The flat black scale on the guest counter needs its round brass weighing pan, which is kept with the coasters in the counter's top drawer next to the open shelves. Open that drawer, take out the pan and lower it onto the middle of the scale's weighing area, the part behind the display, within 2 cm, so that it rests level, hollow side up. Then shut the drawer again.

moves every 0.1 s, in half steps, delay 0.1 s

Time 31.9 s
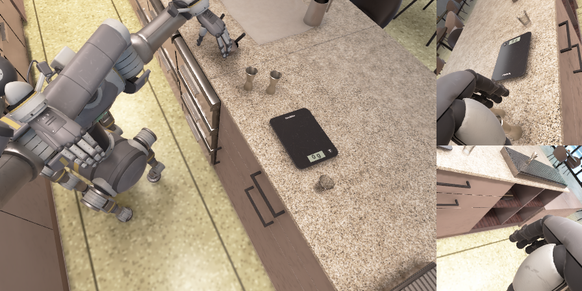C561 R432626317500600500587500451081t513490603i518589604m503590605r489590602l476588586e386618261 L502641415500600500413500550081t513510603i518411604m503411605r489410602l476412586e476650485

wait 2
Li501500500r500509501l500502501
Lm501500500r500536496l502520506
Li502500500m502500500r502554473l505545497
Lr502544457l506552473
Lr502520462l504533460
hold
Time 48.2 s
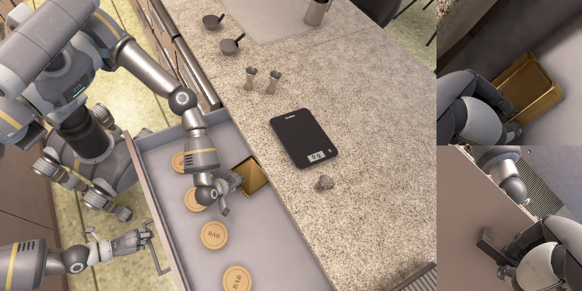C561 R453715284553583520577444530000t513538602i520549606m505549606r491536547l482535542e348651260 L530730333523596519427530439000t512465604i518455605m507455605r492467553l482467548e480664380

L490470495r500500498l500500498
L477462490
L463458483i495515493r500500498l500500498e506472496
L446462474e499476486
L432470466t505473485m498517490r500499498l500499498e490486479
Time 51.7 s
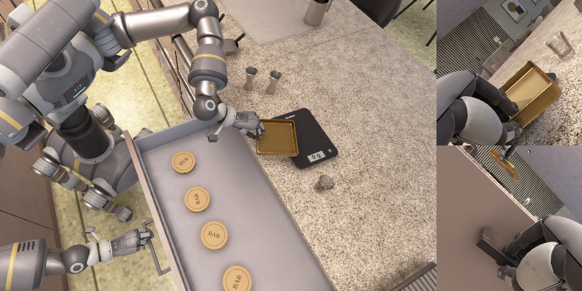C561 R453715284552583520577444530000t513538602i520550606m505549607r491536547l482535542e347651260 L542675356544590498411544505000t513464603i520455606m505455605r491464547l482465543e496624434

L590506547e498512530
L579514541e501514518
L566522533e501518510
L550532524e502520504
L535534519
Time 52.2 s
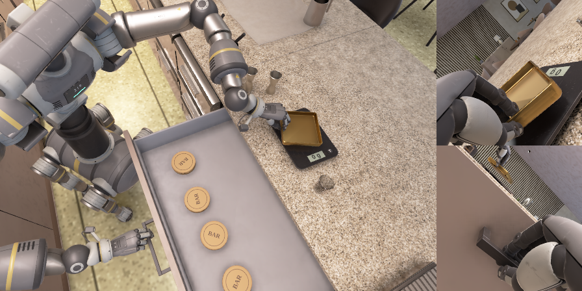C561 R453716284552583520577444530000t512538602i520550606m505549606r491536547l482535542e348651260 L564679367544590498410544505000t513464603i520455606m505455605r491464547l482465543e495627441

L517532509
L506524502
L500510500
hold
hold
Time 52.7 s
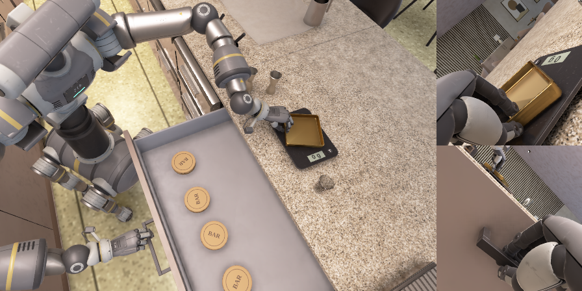C561 R453716284552583520577444530000t512538602i520550606m505549606r491536547l482535542e348651260 L568686369544590498411545505000t513464603i520455605m505455605r491464547l482465543e496632440

hold
L500500498t502480491i497514494m499512493
Lt501493497i499505498m500504498
Lt500500499i499500500m499500500
L498498502t500500499i498498500m498500499
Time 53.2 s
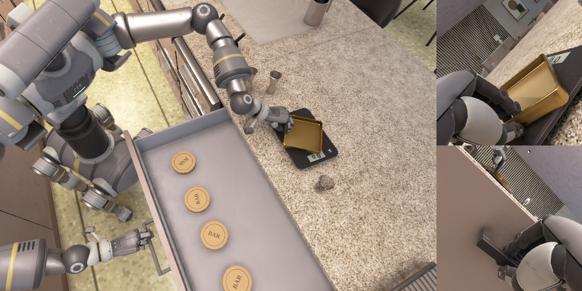C561 R453716284552583520577444530000t512538602i520550606m505549606r491536547l482535542e348651260 L568686368545589498411545505000t513466604i521455605m506453606r491464547l482465543e496632440

Li500498500
R504494498 L498494502t501500500i500498500m500500499
R516494503 L494476502t501502500i499496500m500498499
R529494510 L488458501t501507501i499493500m499494499r500501502l500501502
R549494520 L476444500t500511501i500492500m499492499r500502503l500501503e493468515
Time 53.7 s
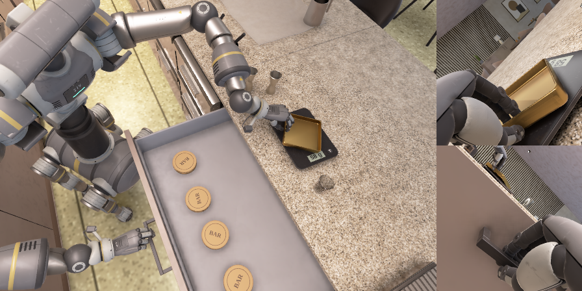C561 R455716285552583520577444530000t512538602i520549606m505549606r491536547l482535542e348652260 L567682369545589498411545505005t513468604i520452605m505450605r491464547l482465543e496631441

R564494527 L460438501t500508501i500494500m500494500r500502506l501502505e490462519
R581494537 L448438502e488466525
R591494541 L439444505t500501500m501500501l500500503e486472527
R599494544 L448456504r500500502l500500501
R601494546 L462468503m500501500r500500502l500500501
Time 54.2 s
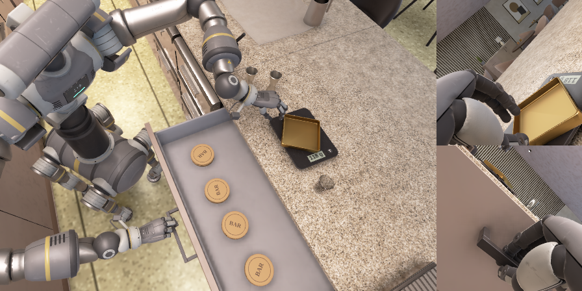C561 R474716294552583520577444530000t512539602i519549606m505549606r491536547l482535542e363659259 L554666369545589497411545505021t513477605i520444605m505444605r491466553l482467548e493622447

R603494546 L480486500l501500501
R603494546
R601492546 Lr500500501l500500501
R601492546 Ll500500501
R603490546
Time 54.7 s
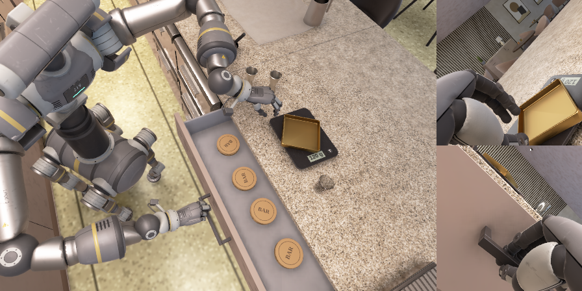C561 R504716308552583520577444530000t512540601i520549606m505548606r491536547l482535542e393669267 L550663370545589498411545505020t513477604i520444605m505445605r491466555l482467550e492620449

R603490546
R603490546
R601490546
R593490542
R583490537
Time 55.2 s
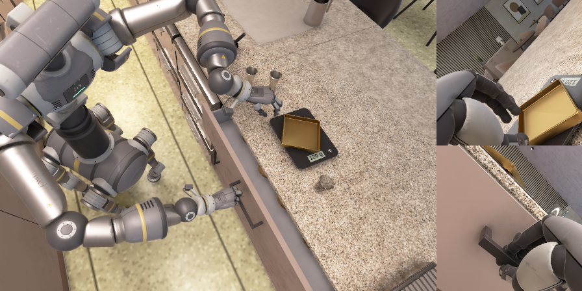C561 R528716319552583520577444530000t512540601i520550606m505548606r491536547l482535542e415668279 L550663370545589498411545505020t513477604i520444605m505445605r491466556l482467550e492620449

R570490532
R556490525
R541490517
R529490512
R523490508
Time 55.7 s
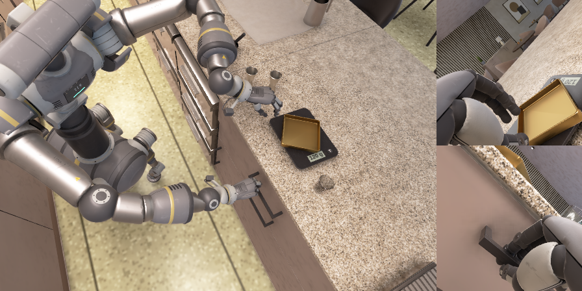C561 R545716328552583520577444530000t512541600i520551607m505549606r491536547l482535542e434662297 L551664370545590498411545505020t513477604i520444605m505445605r491466556l482467550e492620449

R516486505t505521488i497479491m499485490
R516488505i497482492m499487492
Ri499486494m499490494
Rt505525486i502490496m500491495
Ri501492497m501493496 L500498500
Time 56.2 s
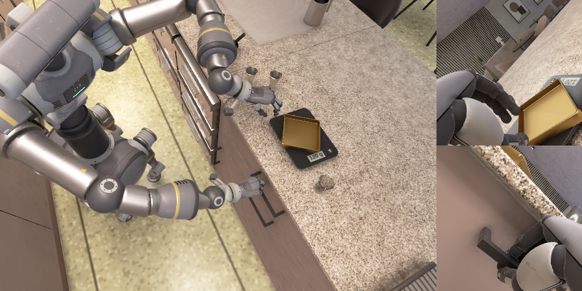C561 R546716328552583520577444530000t512537602i518544604m503542603r491536547l482535542e436661300 L550663369545589498411545505020t513477604i520444605m505445605r491466556l482467550e492620449

Rt503526485i499493497m501493495
hold
R502488504t501514494i500496499m499497498
Rt499500500i500499500m498499500
R500488504t499500500i500500499m498500500
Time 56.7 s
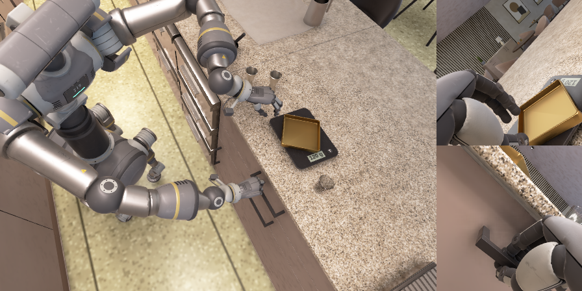C561 R547716328553583520577444529000t514536603i520544605m505542603r491536547l482535542e436661300 L550663369545589498411545505020t513477604i520444605m505445605r491466556l482467550e492620449

R498490502t499500499i500500499m499500499
R496494500i500502500m500501499
R496496498t500502499m500501499
R490490495t500499499i500506500m500505499
R483476493t500491500i500510501m500511500r500500501l500499501
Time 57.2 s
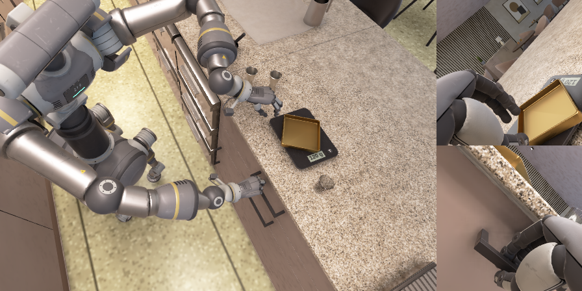C561 R546715328553583520577444530003t513531603i520547604m505547604r491536547l482535542e435661298 L550663370545589498411545505020t513477604i520444605m505445605r491466556l482467550e492620449

R471462488t500485500i501513500m500515499r500498505l500498504
R461452483t500483500i500515500m500516499r500499504l500499503
R453450482t500491501i500509500m500509501r500499506l501499505
R449446482t500497501i499504501m500502502
R447442480r500499504l501499503
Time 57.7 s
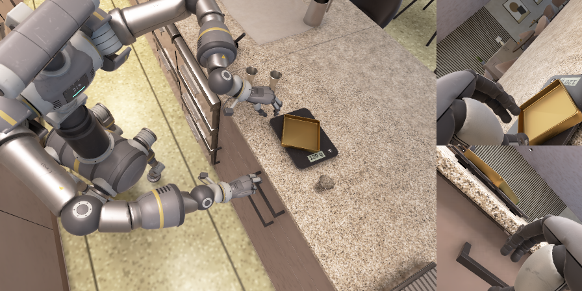C561 R537704324553583520577444530037t513514604i520564605m505565604r491534552l482533547e427658286 L550663370545589498411545505020t513477604i520444605m505445605r491466556l482467550e492620449

R448442478i500499500r500500502
R455450482t500501500l500500501
R467462487
R481478492
R492490497
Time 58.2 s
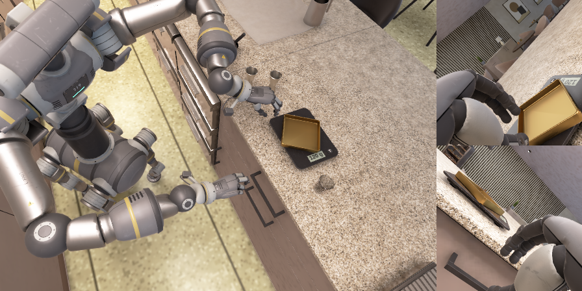C561 R525691319553583520577444530035t513516604i520563605m505563606r491534555l482533550e414652274 L550663370545589498411545505020t513477604i520444605m505445605r491466556l482467550e492620449

R498498500
hold
hold
hold
hold
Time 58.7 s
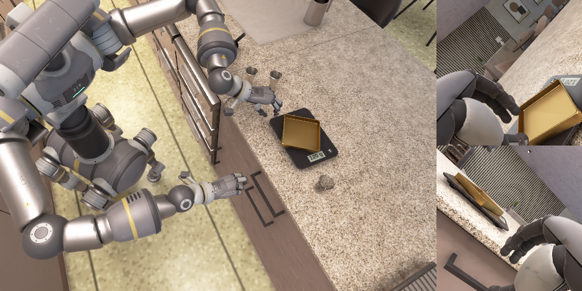C561 R524690319553583520577444530035t513516604i520563605m505563606r491534555l482533550e413651273 L550663369545589498411545505020t513477604i520444605m505445605r491466556l482467550e492620449

hold
hold
hold
hold
hold
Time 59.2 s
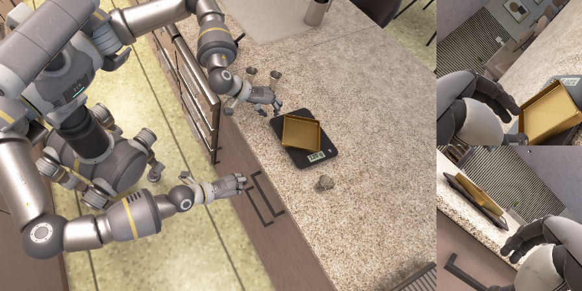C561 R524690319553583520577444530035t513516604i520563605m505563606r491534555l482533550e413651273 L550663369545589498411545505020t513477604i520444605m505445605r491466556l482467550e492620449

done
